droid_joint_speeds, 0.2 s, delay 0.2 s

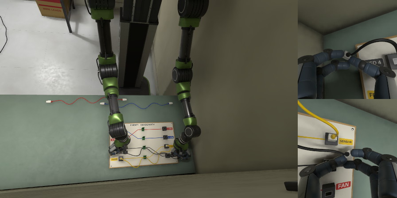R joints -8 25 65 17 -74 76, 698 -151 45, 42 -33 -85, 14 -90 42, 0, tips 0 -10 129, 12 15 131, -12 -2 127. L joints 6 29 54 29 -67 45, 753 267 34, 61 22 -76, -19 -89 -41, 2, tips 0 11 130, 12 -14 131, -12 -1 127. Torso joints 680. Base. Camera 844 -161 1162, -40 20 -89, 8 98 18

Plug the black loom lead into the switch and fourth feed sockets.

[-0.02, -0.22, 0.28, 0.14, 0.40, 0.25, 1.00, 0.000, 0.000, 0.000, 0.000, 0.000, 0.000, 0.000, 0.000, 0.000, -0.11, -0.22, 0.27, 0.24, 0.43, 0.36, 1.00, 0.000, 0.000, 0.000, 0.000, 0.000, 0.000, 0.000, 0.000, 0.000, 0.000, 0.000, 0.000, 0.00]
